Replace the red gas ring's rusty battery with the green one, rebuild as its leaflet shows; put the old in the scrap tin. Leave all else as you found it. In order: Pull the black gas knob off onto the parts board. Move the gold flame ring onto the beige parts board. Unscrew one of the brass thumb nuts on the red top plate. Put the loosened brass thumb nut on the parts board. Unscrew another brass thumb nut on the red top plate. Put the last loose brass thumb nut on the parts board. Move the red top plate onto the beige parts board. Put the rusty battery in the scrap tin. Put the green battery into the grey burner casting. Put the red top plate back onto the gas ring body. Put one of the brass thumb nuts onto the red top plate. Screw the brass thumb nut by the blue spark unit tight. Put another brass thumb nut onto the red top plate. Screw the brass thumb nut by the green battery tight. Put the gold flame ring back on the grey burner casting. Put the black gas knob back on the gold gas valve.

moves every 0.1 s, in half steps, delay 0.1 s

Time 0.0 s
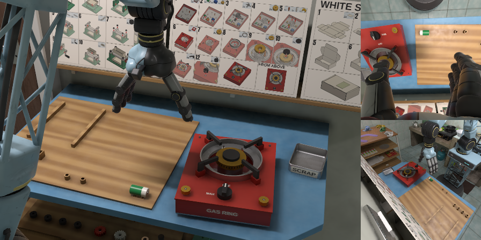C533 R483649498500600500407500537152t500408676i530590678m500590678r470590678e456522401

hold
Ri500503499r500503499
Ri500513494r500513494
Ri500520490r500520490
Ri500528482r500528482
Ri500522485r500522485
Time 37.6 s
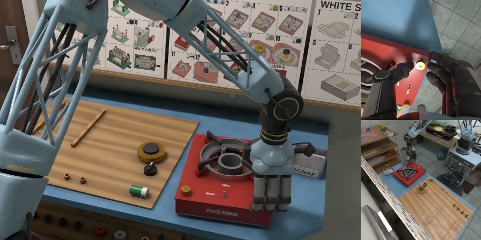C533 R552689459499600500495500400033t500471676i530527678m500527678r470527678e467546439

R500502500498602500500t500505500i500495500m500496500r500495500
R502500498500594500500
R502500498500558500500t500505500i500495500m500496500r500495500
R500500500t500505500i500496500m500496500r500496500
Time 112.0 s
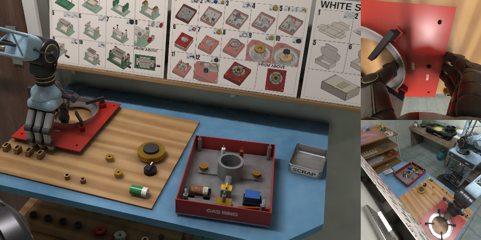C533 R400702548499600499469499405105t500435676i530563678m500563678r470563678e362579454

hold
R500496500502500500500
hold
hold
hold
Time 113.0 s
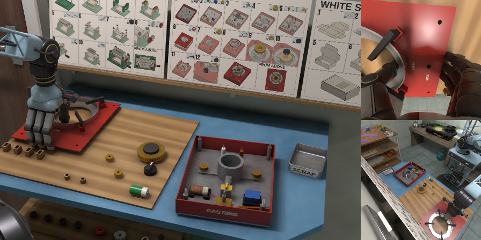C533 R400702548499600498469498405108t500433675i530564678m500564679r470564678e362580454

R500478500t500500501i500501500m500501500r500501500
R500452500t500499500m500501500
R500418500t500496500i500505500m500505500r500505500e499466476
R500404500t500494500i500506500m500506500r500506500e492468471
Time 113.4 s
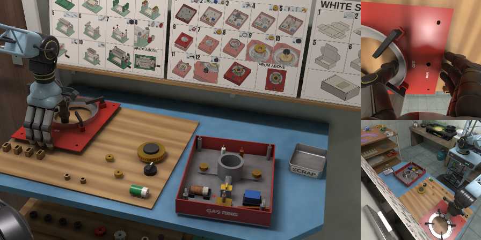C533 R400698548499600498469498405110t500432676i530565678m500566678r470565678e362577453

R498410500t500496500i500504500r500504500e488476473
R500434498i500501500m500501500r500501500e491486481
R500464500
Rt500501500
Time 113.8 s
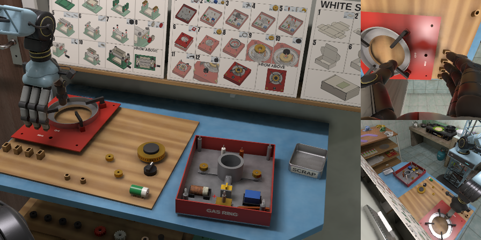C533 R400680547499600499469498405119t500428676i530570678m500571679r470570678e360572447

hold
R502500500
hold
hold
Rt500499500
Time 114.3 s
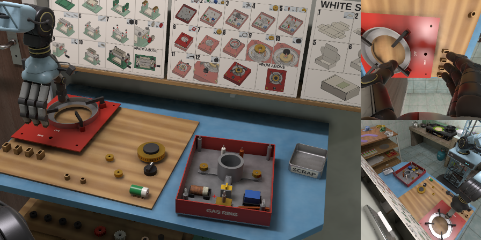C533 R400679548499600498469498405118t500429676i530570678m500570678r470570678e361572448

Rt500496501i500508499m500502500r500508499
Rt500489502i500521496m500509501r500521497
Rt500487502i500537490m500516500r500538490
Rt500485500i500544482m500517499r500544482
Ri500534482r500533482
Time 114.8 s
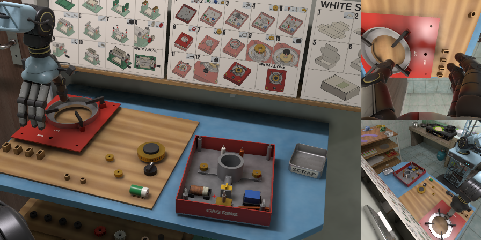C533 R400679548499600498469498405142t500417677i530598673m500583679r470599673e361572448

Rt500492498r500518488
Ri500507494r500507494
Rt500497499
R504500497t500502500m500497500
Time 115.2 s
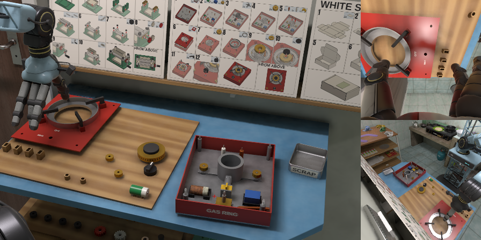C533 R400679548499600498469498405152t500408676i530624657m500590678r470624657e361572448

R517500490t500506500m500494500
R535500479t500509500m500491500
R561498463500498500500t500510500m500490500
R586498450t500510500m500490500
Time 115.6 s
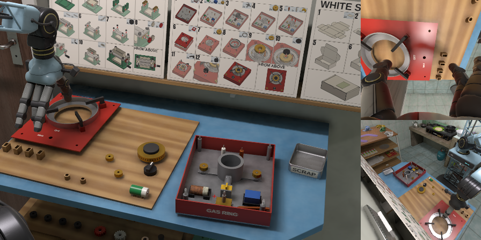C533 R405680545499600498469498405144t500415676i530624657m500582678r470625657e362570447

R606498437498496500500t500509500m500490500e532466496
R619498431t500507500m500489500e538468499
R623498428498496500500t500506499m500489500e547466501
R623500426t500506499m500488500
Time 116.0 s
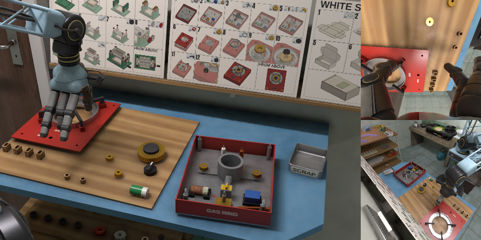C533 R426679532499600498471498404121t500425676i530624657m500569678r470625657e368563446

R625498426496496499500t500507499m500489500
R623500428t500508500m500489500
R623498428496498501500t500508500m500489500
R623498426498498500500t500509500m500488500e562482513
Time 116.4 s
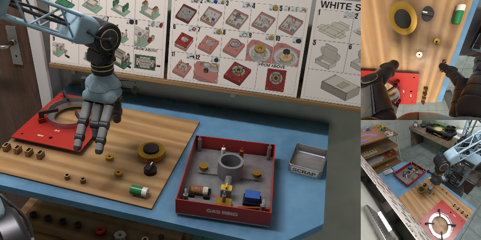C533 R455680516498600496474496404097t500434676i530624657m500554678r470625657e384555447

R625498426498496500500t500509500m500488500
R623500428498496498500t500510500m500488500
R623500428498496498500t500510500m500488500
R623500426t500509500m500488500
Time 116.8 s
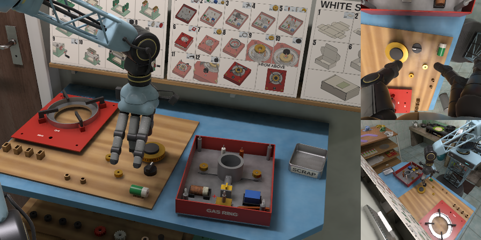C533 R477679503498600496476495403076t500442676i530624657m500542678r470625657e394552449

R623500426496498501500t500509500m500495500e575498518
R621498428496498501500t500510500m500495500e577504519
R612500436498496500500t500511500m500496500e573504518
R595502444t500512500e566502513
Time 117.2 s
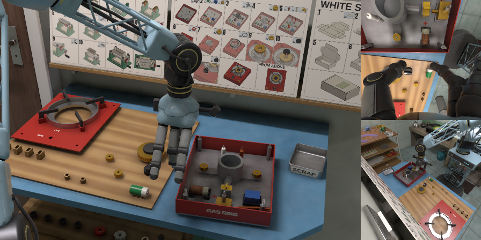C533 R502680488498600494479493403057t500453676i530624657m500533678r470625657e410551453

R565514461498498498500t500512500m500498500e549510515
R535528479t500504499i500500501m500493498r500499501e529516516
R513524492t500517496i500496504m500473491r500495504e512512512
Rt500502500i500501500m500501500r500501500e503506506
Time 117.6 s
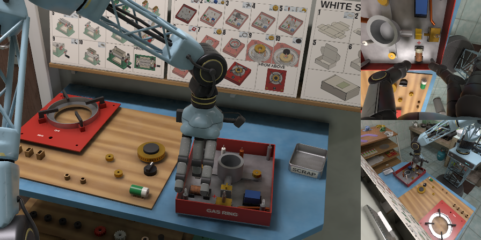C533 R514684481498600493480493402034t500465675i530624658m500523676r470623658e422553456

Rt500503500i500500499m500501501r500501499
Rt500497502i500502498m500515505
Rt500499501i500502498m500508502
Ri500505496
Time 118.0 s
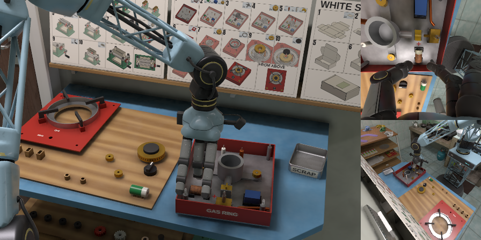C533 R514684481499600493480493402036t500467675i530621660m500527678r470624657e422553456

hold
Ri500502498
hold
R500510500
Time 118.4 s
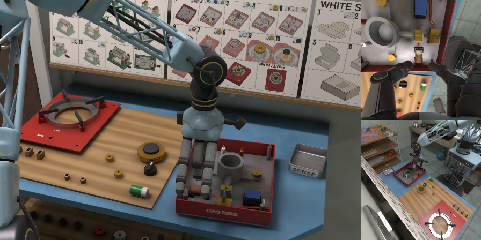C533 R514684481499600493480493402040t500467676i530625657m500530678r470624657e422553456

R500530500
R498552500
R498570500
R500572500
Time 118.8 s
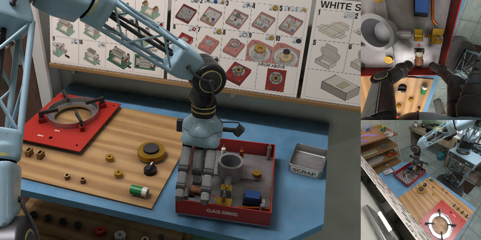C533 R514691481499600493480493402040t500467676i530625657m500530678r470624657e423555459

R500560500
R500538500t500503500m500496500
R500516500502500500500t500507500m500493500
Rt500510500m500490500
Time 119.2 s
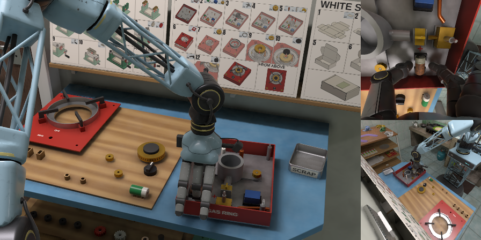C533 R514701481499600493480493402037t500469676i530625657m500529678r470624657e426561464

Rt500501500m500497499
Rt500506498i500496503m500490497r500497503
Rt500511496i500493506m500483494r500493506
Rt500515495i500493506m500478492
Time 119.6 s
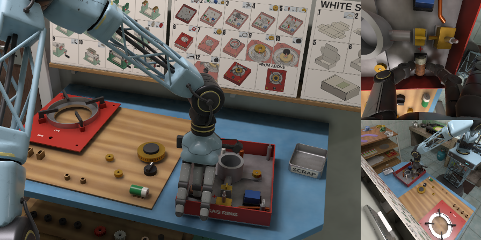C533 R514702481499600493480493402022t500475675i530623659m500520677r470623658e427561463

Ri500492506m500481493r500492506
Ri500492506r500492506
Ri500492506r500492506
Ri500492505r500492505
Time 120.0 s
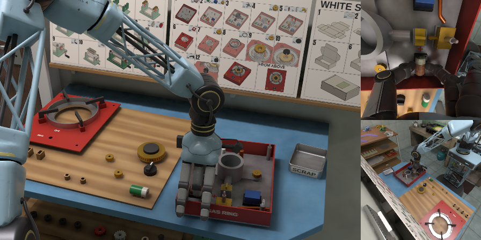C533 R514702481499600493480493402019t500476675i530613666m500519677r470614666e427561463

Ri500492505r500492505
Ri500492505r500492505
R500496500i500492505r500492505
R500478500
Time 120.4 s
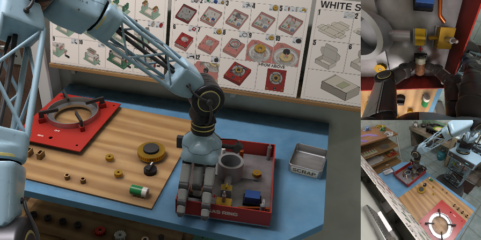C533 R514702481499600493480493402019t500476675i530604672m500519677r470604672e427561463

R500454500e482480484
R500422500e474466471
R506402503
R536410515
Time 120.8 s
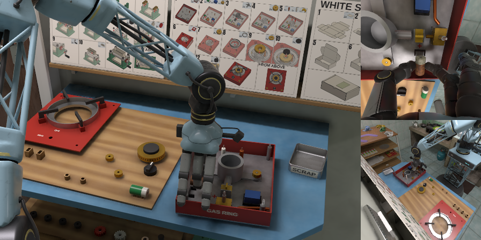C533 R514691481499600493480493402019t500476675i530599675m500519677r470600675e424557460

R573434530500500500500
R605468546
R622490551502500500500
R631502554
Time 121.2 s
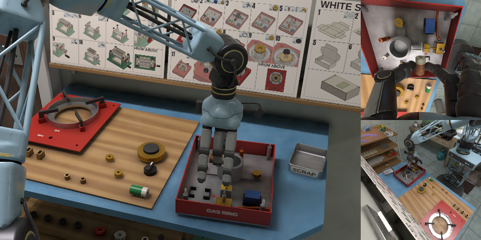C533 R529679488499600493480493402019t500476675i530599675m500519677r470600675e430556459

R635502556504500499500
R633502556e609570529
R633502556e612574521
R631504554506500499500e615576512
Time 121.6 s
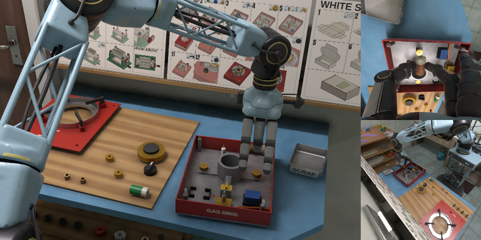C533 R556679499499600494480494402019t500476675i530599675m500519677r470600675e451569467

R629502553
R618502548
R607502545
R595514541506502497500
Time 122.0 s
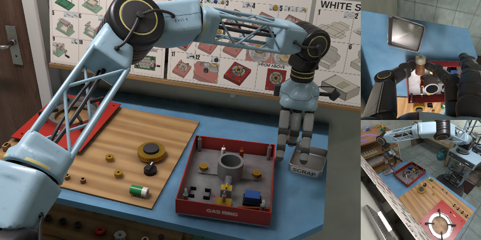C533 R580679510498600495480495402019t500476675i530599675m500519677r470600675e475586468

R581538533
R558558524
R528564512
R507548505
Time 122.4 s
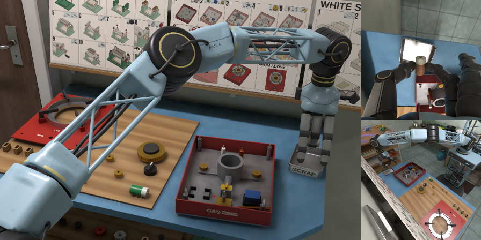C533 R595687516499600496479496402019t500476675i530599675m500519677r470600675e493602464

R498524502
hold
hold
hold
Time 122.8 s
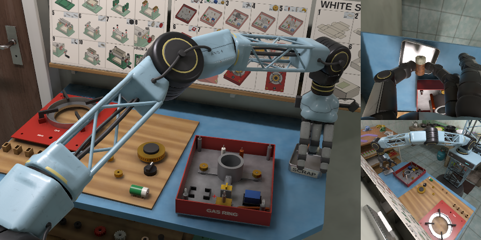C533 R595691516499600497479497402019t500476675i530599675m500519677r470600675e494605465

hold
hold
R501514504
R501528510
R501546508
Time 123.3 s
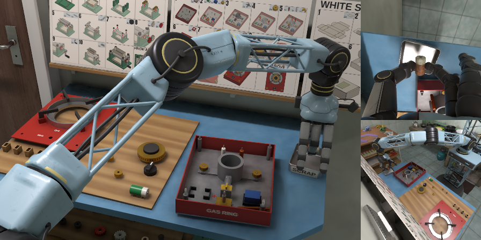C533 R595693517500600497479497402019t500476675i530599675m500519677r470600675e494605465

R501548504
R498542500
R498530500
R498516500
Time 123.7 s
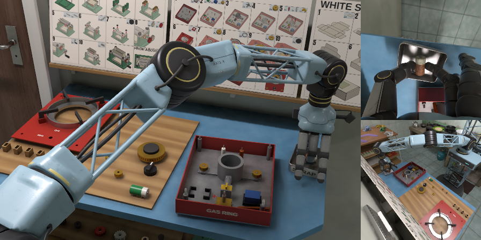C533 R595702518499600497479497402019t500476675i530599675m500519677r470600675e496610465

hold
R500500500
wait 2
Rt500506498m500490497
Rt500501500m500499500
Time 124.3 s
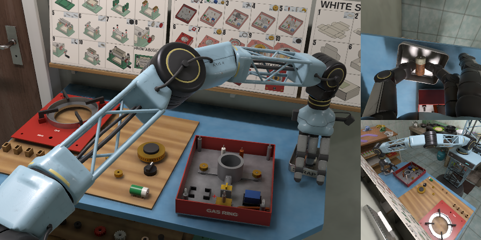C533 R595703518500600497479497402020t500476675i530599675m500519677r470600675e496611466

Rt500499500m500501500
Rt500499500
R500502500t500499500m500500499
R500498500t500499500m500501500
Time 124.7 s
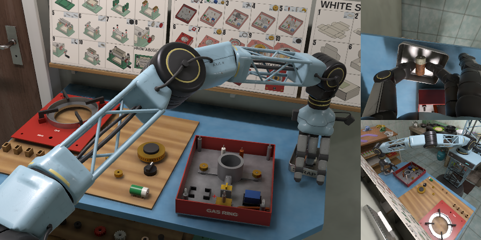C533 R595703518500600497479497402023t500475675i530599675m500521677r470600675e496611466

R500480500t500498500e496494501
R500456500m500501500e496484499
R500422502i500505497m500502500r500505497e495470495
R496402499t500499500i500514491m500504500r500514491
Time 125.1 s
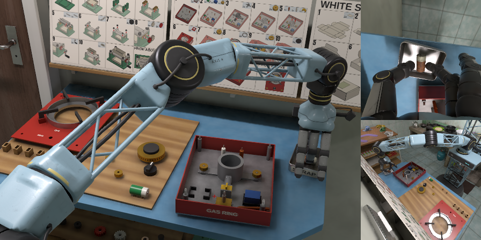C533 R595695518500600497479497402026t500473675i530600675m500522677r470600674e495608465

R473402492t500495501i500519487m500507501r500519487
R443420484t500494501m500508501
R418450477500502500500i500513490r500512491
R403480473r500508494
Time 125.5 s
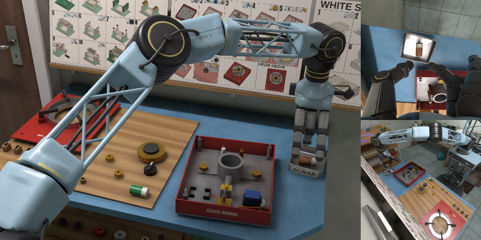C533 R585679515500600498479498402038t500468676i530619662m500530678r470619662e483591467

R393498469498502500500t500498500i500506495e389428518
R378500465498504500500r500502498e381430513
R365498462e375428503
R361498461498504500500r500502498e378428493
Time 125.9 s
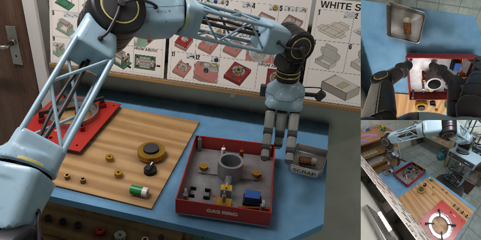C533 R562679508500600499476499403041t500466676i530624657m500531678r470622659e459576468

R363500461498504500500e383432486
R365500458r500504496e388438479
R363500459498504500500e391442473
R363500461e394444466
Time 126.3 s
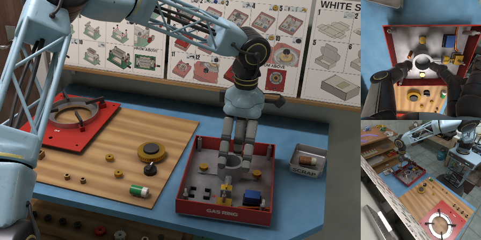C533 R538679501500600500474500403041t500466676i530624657m500531678r470622659e441565465

R363498461498504500500r500503497e397448460
R363500461498504502500r500503497e399450454
R365500460498504502500
R367500462498504500500
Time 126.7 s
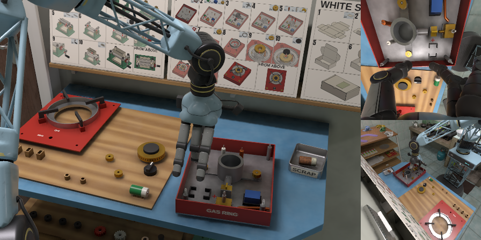C533 R511679493500600500471500404041t500466676i530624657m500531678r470621660e420553456

R371500462r500503497
R374500463498502500500
R386504466498504500500
R405522473r500503497
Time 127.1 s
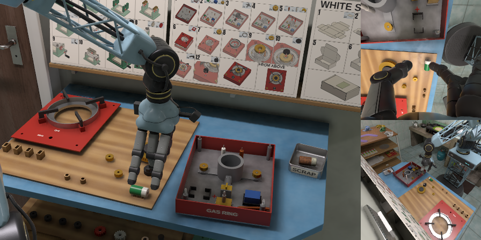C533 R485679485501600501469501405041t500466676i530624657m500531678r470620661e402544443

R432540479
R466552491e488516516
R490548497500500502500r500503497e502520526
R498530500r500503497
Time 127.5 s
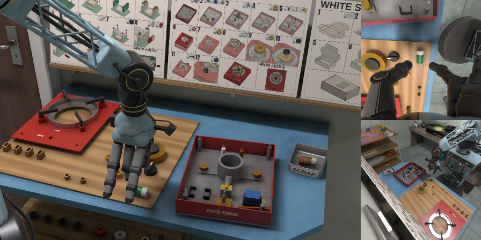C533 R473688482500600500468500405041t500466676i530624657m500531678r470618662e395544441

Rr500503497
Rr500503497
hold
Rr500505496
hold
